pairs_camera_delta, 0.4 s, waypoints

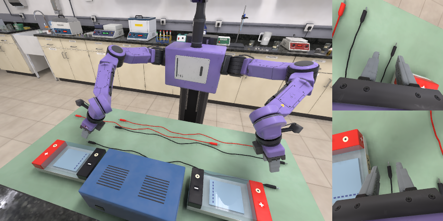R -367 101 702, -55 58 61, 26 -57 78, 38. L 381 192 543, 39 79 47, -9 54 -84, 38. Base. Camera 583, 1 -80 -59

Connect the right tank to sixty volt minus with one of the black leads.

R: position x=-1 y=+18 z=+13 rotation rx=+0.1 ry=+0.0 rz=+0.1 | L: position x=+20 y=+58 z=+4 rotation rx=+2.3 ry=+12.5 rz=+1.9 | base forward=+0 left=+0 turn_left=+0.0
